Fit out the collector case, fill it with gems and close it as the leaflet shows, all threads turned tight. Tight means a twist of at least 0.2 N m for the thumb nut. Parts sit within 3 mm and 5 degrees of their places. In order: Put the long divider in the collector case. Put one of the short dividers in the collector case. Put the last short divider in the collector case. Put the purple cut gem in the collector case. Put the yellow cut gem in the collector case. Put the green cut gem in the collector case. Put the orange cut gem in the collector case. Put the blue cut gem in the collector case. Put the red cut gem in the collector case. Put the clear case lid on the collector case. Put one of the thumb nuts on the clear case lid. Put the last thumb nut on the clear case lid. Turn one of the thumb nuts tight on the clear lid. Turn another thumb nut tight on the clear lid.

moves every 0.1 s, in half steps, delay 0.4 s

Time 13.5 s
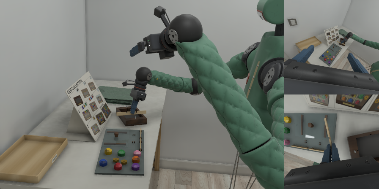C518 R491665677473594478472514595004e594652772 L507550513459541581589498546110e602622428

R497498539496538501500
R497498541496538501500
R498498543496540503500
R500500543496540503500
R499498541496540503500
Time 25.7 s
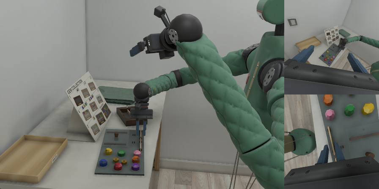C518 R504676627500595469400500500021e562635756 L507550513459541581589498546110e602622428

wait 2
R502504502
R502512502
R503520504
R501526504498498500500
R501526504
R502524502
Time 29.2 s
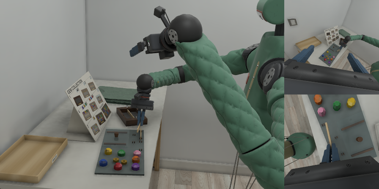C518 R502666643488595470403495522004e572629770 L507550514459541581589498546110e602622428

R485498608503536508500
R486498606503536508500
R487498610506536509500
R487496610506536509500
R487496610505538507500
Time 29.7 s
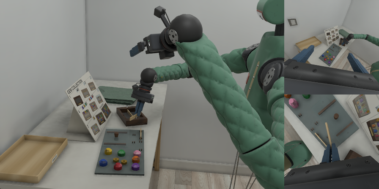C518 R498664667473593477414487550004e586624782 L507550513459541581589498546110e602622428

R488500606507536507500
R486502606507536507500e534480520
R488504606507536507500
R490506601507534507500
R494514589507530505500
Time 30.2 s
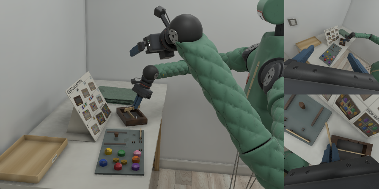C518 R494664695461592492436480574004e602619792 L507550513459541581589498546110e602622428

R495516572505526503500
R496526547505518503500
R499532527504512501500
R502530512502506502500
R501516504
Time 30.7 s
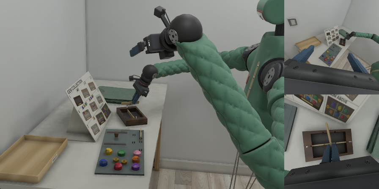C518 R491666721457590510462472588004e612615797 L507550513459541581589498546110e602622428

R502508500
hold
hold
hold
R502498502
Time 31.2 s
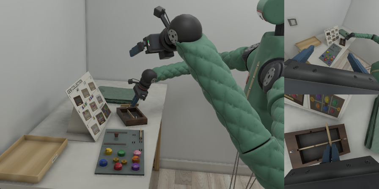C518 R490673728457589517471469591004e613617797 L507550513459541581589498546110e602622428

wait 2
R506498501
R509500503
R509508503
R505518503
R502520502498500502500
R502518502
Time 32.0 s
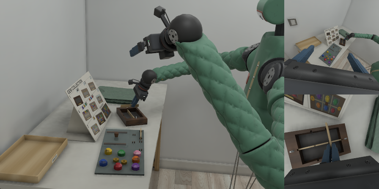C518 R491673728457589516471469591004e614617797 L507550513459541581589498546110e602622428

R502514502
R502512502
R502510502
R504506501
R504502501502500498500
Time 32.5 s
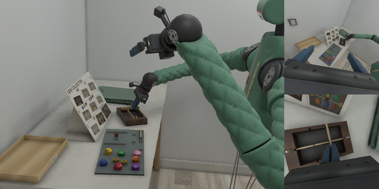C518 R491678728456588516472469591004e615619797 L507550513459541581589498546110e602622428

R505502503501500496500
R507502503501502496500
R507502503501502496500
R504504501501500494500
R502504502501500494500
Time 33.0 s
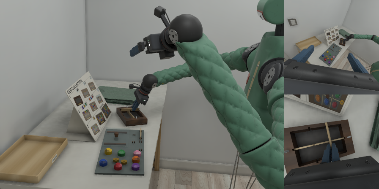C518 R492680728457589517471469591004e615619797 L507550513459541581589498546110e602622428

R504502499501500496500
R504502499
R504502497
R504500497496500499500
R504500497491500497500
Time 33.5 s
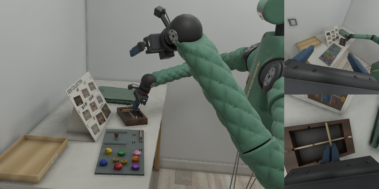C518 R492680728461590518470469590004e612620796 L507550513459541581589498546110e602622428

R502500500487500496500
R502500502483500495500
R502502502479500494500
R501504504476500492500
R501506504476500492500e502496502
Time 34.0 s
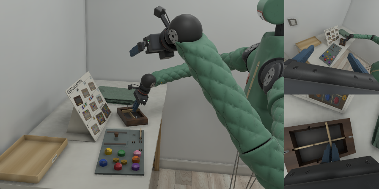C518 R493681727462591515470473591004e613620796 L507550513459541581589498546110e602622428

R501510504478500492500
R501510504481500493500
R501514504
R501512504
R502514502
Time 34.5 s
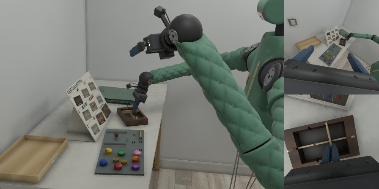C518 R492682727468595497469493595004e616619797 L507550513459541581589498546110e602622428

R502514502
hold
hold
hold
R502502502500500500514
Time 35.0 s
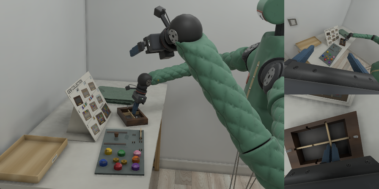C518 R492686728471595490469500595004e617619797 L507550513459541581589498546110e602622428

hold
R502500502
hold
hold
hold
hold
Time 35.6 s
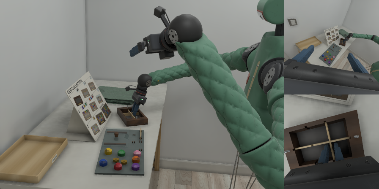C518 R492687728471595490469500595018e616620797 L507550513459541581589498546110e602622428

hold
R502484500
R502466500
R502444502
R502432500
R504430487498488500500
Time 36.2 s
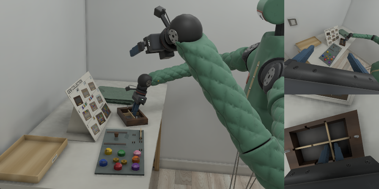C518 R492687728471595490469500595018e617620797 L507550513459541581589498546110e602622428

R507444468500476500500
R509456448500466500500
R512470431500462500503
R515478422500460500500e461508485
R516484420500460500500e456510481
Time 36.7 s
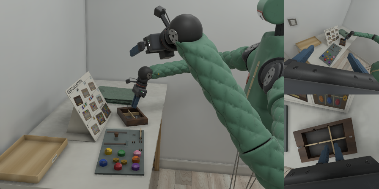C518 R493674726471595489466500594018e617616798 L507550513459541581589498546110e602622428

R516490420500462500500e456516479
R518494418498460498500e453520476
R516494422498460498500
R518496422500460500500
R518500418500460500500
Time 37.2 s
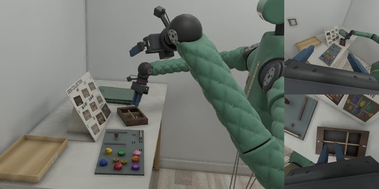C518 R496666707476595480434500575021e607617795 L507550513459541581589498546110e602622428

R516500420500462500500
R518502420500460500500
R518502422498460500500
R515506426498462500500
R516512428500464500500
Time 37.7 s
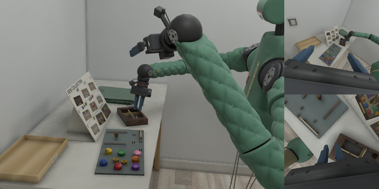C518 R499666686485595473412500548021e596621788 L507550513459541581589498546110e602622428

R515518438500466500500
R513522449500470500500
R508528468500478500500
R507532484500486500500e485514484
R505530495e492510491
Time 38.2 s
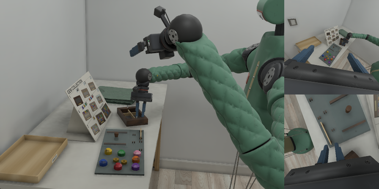C518 R503668665495595470401500515021e584627779 L507550513459541581589498546110e602622428

R502520502498498500500
hold
R502500502500500500500
hold
hold
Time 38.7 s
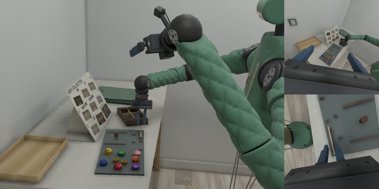C518 R504676659500595470400500501021e581630776 L507550513459541581589498546110e602622428

hold
hold
hold
R501504504
R501512504
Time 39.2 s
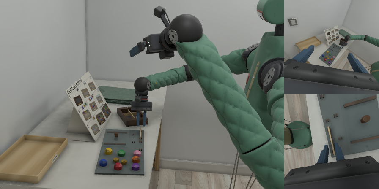C518 R504677659500595469400500501021e581630776 L507550513459541581589498546110e602622428

R503522504
R503528504
R503528504
R502524502
R502518500
R502514502
R502510502
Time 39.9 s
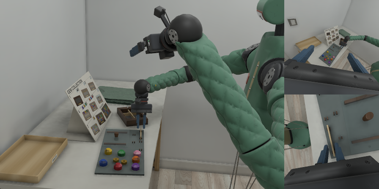C518 R504682660500595469400500501021e583632776 L507550513459541581589498546110e602622428

hold
R502502502
R500500502500500500479
hold
R502496502
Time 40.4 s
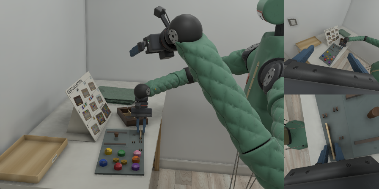C518 R504687660500595469400500501021e583634776 L507550513459541581589498546110e602622428

hold
hold
hold
R502484502
R502466502
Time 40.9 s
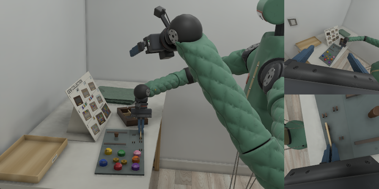C518 R504687660500595469400500500004e583634776 L507550513459541581589498546110e602622428

R500444502
R500432502500500502500
R499434508501510504500
R499450516499522506500
R495462531499530508500
R492470544499534508500
